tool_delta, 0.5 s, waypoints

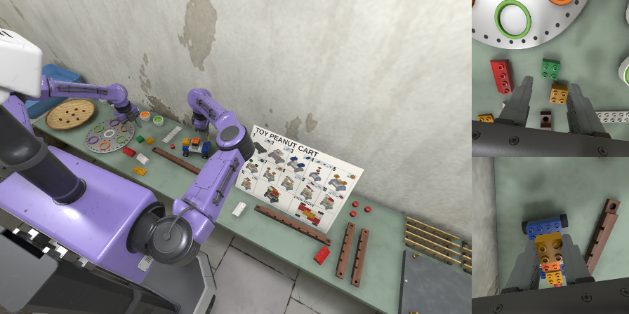R -144 764 708, -1 100 -1, -16 -2 -99, 31. L -509 803 800, 0 100 0, 67 0 74, 46. Base. Camera 896, 0 79 61, 100 0 0

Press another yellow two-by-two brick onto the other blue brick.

R492489519502501500469 L499500500500500500501 B500500500
